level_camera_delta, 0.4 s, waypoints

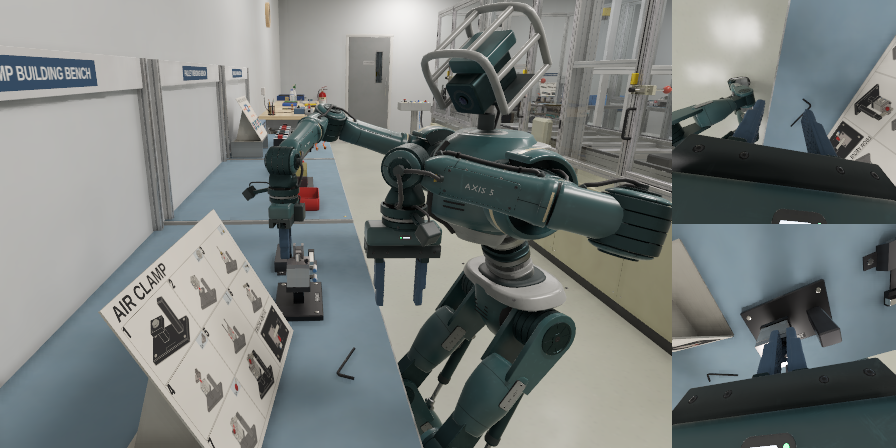R -112 389 1026, 1 100 0, 10 0 100, 9. L 101 337 694, -1 100 0, -100 -1 -5, 50. Base. Camera 517, 0 30 95, 100 0 0

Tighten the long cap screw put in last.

R501500504501550499491 L500500500501500500500 B500500500
